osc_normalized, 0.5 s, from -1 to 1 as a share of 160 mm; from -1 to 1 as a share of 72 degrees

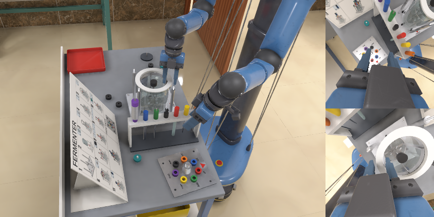R 435 7 183, 10 13 -99, 76 -65 -1, 34. L 529 266 236, 21 -37 -91, -86 -50 0, 50. Base. Camera 1008 732 959, -42 -56 -72, -84 55 7

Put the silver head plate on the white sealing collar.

[0.002, -0.084, 0.168, 0.010, -0.007, -0.004, -0.06, -0.031, 0.060, -0.061, 0.026, 0.018, 0.089, -0.06, 0.000, 0.000, 0.000]
